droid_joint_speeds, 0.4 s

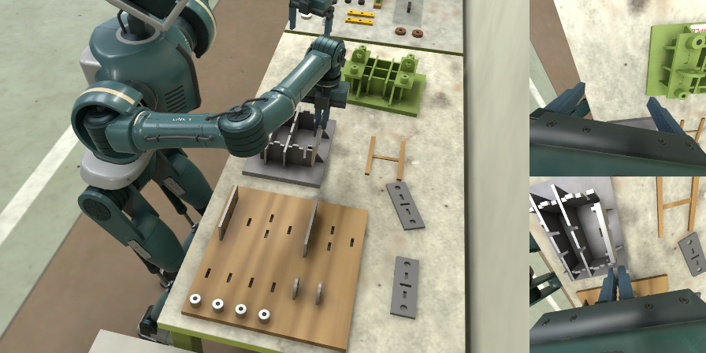R joints 103 6 -89 76 -78 95 -19, 469 35 1008, 0 0 -100, 100 0 0, 6. L joints 0 115 2 108 -66 85 -94, 360 440 1019, -1 1 -100, 93 -36 -1, 110. Torso joints 344. Base. Camera 589 -1012 1875, -17 68 -71, 97 25 0

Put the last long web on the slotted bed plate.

[-0.05, -0.35, -0.02, -0.08, -0.03, -0.09, 0.26, 1.00, -0.01, 0.00, 0.01, 0.00, 0.00, 0.00, 0.00, 0.00, 0.000, 0.000, 0.000, 0.000]
